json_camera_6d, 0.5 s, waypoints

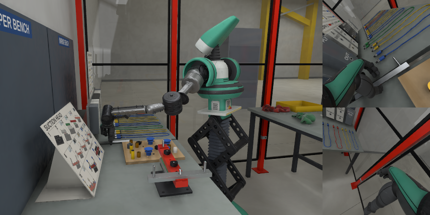R 350 -282 2147, -1 98 21, -80 -13 58, 96, tips 15 -12 123, 21 106 124, 4 106 125, -13 107 122, -28 104 102. L -282 187 1354, -2 97 25, 22 25 -94, 30, tips 15 -23 125, 24 -69 125, 7 -69 125, -10 -41 66, -21 -39 59. Base. Camera 463, 1 -98 -20
{"right": {"position": [0.350, -0.282, 2.147], "rotation": [-0.597, 0.164, -0.785, -0.802, -0.129, 0.583], "gripper": 0.096, "thumb": [0.015, -0.012, 0.123], "index": [0.021, 0.106, 0.124], "middle": [0.004, 0.106, 0.125], "ring": [-0.013, 0.107, 0.122], "little": [-0.028, 0.104, 0.102]}, "left": {"position": [-0.282, 0.187, 1.354], "rotation": [0.974, -0.038, 0.222, 0.224, 0.251, -0.942], "gripper": 0.030, "thumb": [0.015, -0.023, 0.125], "index": [0.024, -0.069, 0.125], "middle": [0.007, -0.069, 0.125], "ring": [-0.010, -0.041, 0.066], "little": [-0.021, -0.039, 0.059]}, "base": [0.000, 0.000, 0.000]}

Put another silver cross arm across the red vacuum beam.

{"right": {"position": [0.349, -0.282, 2.147], "rotation": [-0.597, 0.164, -0.785, -0.802, -0.128, 0.583], "gripper": 0.096, "thumb": [0.015, -0.012, 0.123], "index": [0.021, 0.106, 0.124], "middle": [0.004, 0.106, 0.125], "ring": [-0.013, 0.107, 0.122], "little": [-0.028, 0.104, 0.102]}, "left": {"position": [-0.285, 0.186, 1.363], "rotation": [0.974, -0.038, 0.221, 0.224, 0.254, -0.941], "gripper": 0.018, "thumb": [0.015, -0.026, 0.123], "index": [0.024, -0.068, 0.125], "middle": [0.007, -0.069, 0.125], "ring": [-0.010, -0.041, 0.066], "little": [-0.021, -0.039, 0.059]}, "base": [0.000, 0.000, 0.000]}
